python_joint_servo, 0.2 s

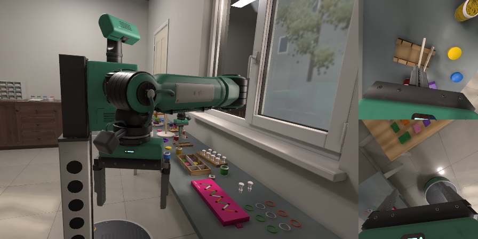R joints 93 34 87 118 88 90 137, 78 -682 263, 1 -1 -100, -95 32 -1, 110. L joints 73 64 -91 102 78 -75 -40, 550 385 89, 2 0 -100, -98 -17 -2, 2. Torso joints 656. Base. Camera 42 -1041 494, 32 93 -19, 95 -31 6
right.servo_j([1.621, 0.589, 1.526, 2.063, 1.536, 1.571, 2.384])
right.gripper.move(0.110)
left.servo_j([1.266, 1.109, -1.590, 1.780, 1.356, -1.302, -0.694])
left.gripper.move(0.002)
torso.move(0.656)
base.move(0.000, 0.000, 0.000)

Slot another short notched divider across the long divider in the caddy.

right.servo_j([1.621, 0.588, 1.523, 2.062, 1.534, 1.573, 2.386])
left.servo_j([1.302, 1.059, -1.590, 1.868, 1.358, -1.352, -0.371])
left.gripper.move(0.000)
torso.move(0.654)
